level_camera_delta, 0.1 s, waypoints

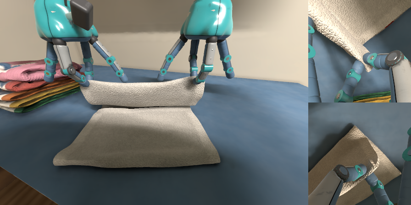R 91 73 233, 0 100 7, 3 7 -100, 1, tips 0 4 120, 85 0 118, 0 18 120, -75 0 122. L -147 76 223, 0 100 6, 3 6 -100, 1, tips 0 15 121, 79 0 121, 0 1 124, -85 0 117. Base. Head 6 31. Camera 185, 0 52 85, 100 0 0

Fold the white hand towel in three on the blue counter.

R500510460496500500499t500519483i500500500m500469478r500500500 L500510460497500500499t500477485i500500500m500535464r500500500 B500500500 E502500
